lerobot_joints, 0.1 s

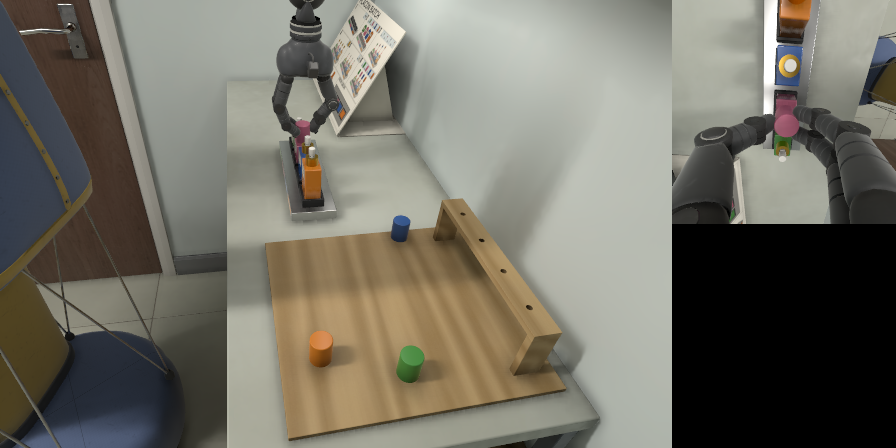R joints 125 -5 -106 97 -66 32 -2, 612 266 119, -1 0 -100, -96 -28 1, 18, tips 0 -21 175, 15 20 177, -15 20 178. Torso joints 535. Base. Camera 739 -586 531, -4 78 -62, 99 9 5
{"j1.pos": 125.0, "j2.pos": -4.9, "j3.pos": -106.2, "j4.pos": 97.1, "j5.pos": -66.2, "j6.pos": 32.4, "j7.pos": -2.5, "grip.pos": 12, "thumb_x.pos": 0.0, "thumb_y.pos": -20.7, "thumb_z.pos": 175.4, "index_x.pos": 15.2, "index_y.pos": 20.5, "index_z.pos": 177.5, "middle_x.pos": -15.2, "middle_y.pos": 19.9, "middle_z.pos": 177.6, "t1.pos": 534.8, "forward.pos": 0.0, "left.pos": 0.0, "turn_left.pos": 0.0}

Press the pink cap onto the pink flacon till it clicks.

{"j1.pos": 125.0, "j2.pos": -4.9, "j3.pos": -106.3, "j4.pos": 97.1, "j5.pos": -66.2, "j6.pos": 32.3, "j7.pos": -2.5, "grip.pos": 2, "thumb_x.pos": 0.0, "thumb_y.pos": 16.4, "thumb_z.pos": 154.1, "index_x.pos": 15.2, "index_y.pos": -11.6, "index_z.pos": 162.6, "middle_x.pos": -15.2, "middle_y.pos": -11.6, "middle_z.pos": 162.8, "t1.pos": 534.7, "forward.pos": 0.0, "left.pos": 0.1, "turn_left.pos": 0.0}
